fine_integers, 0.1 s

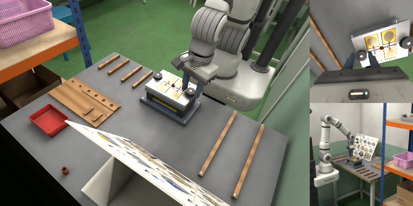R 395 2 111, 0 0 -100, -21 -98 0, 42. Camera 850 153 545, -57 -36 -74, -58 81 6
39503,186,11108,31220,-3325,-74,4171

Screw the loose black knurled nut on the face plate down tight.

39517,177,11092,30375,-7971,-79,171
